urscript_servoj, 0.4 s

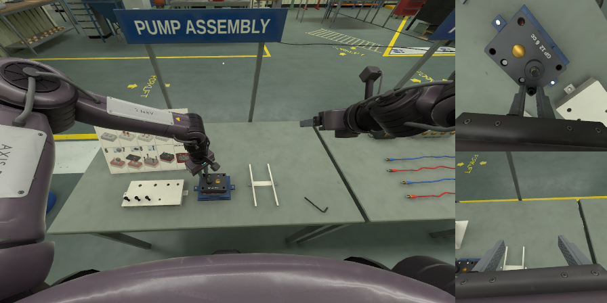R joints 120 87 -94 136 -75 -12 -46, 477 -298 366, 70 6 -71, 8 -100 0, 92. L joints 106 16 -132 96 -51 12 -150, 476 90 84, 0 0 -100, -67 74 0, 18. Torso joints 849. Base. Camera 131 -5 674, 62 -2 -78, -4 -100 0
servoj([2.0954, 1.5251, -1.6349, 2.3761, -1.3077, -0.2037, -0.8083]) # right
rq_move(42) # right
servoj([1.8488, 0.2834, -2.3016, 1.6687, -0.8986, 0.2036, -2.6202]) # left
rq_move(214) # left
set_torso([0.849])
set_base([0.000, 0.000, 0.0000])

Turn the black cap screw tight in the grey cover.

servoj([1.7586, 0.3438, -2.1688, 1.6452, -1.0253, 0.1372, -1.9806]) # left
set_base([0.000, 0.000, -0.0003])
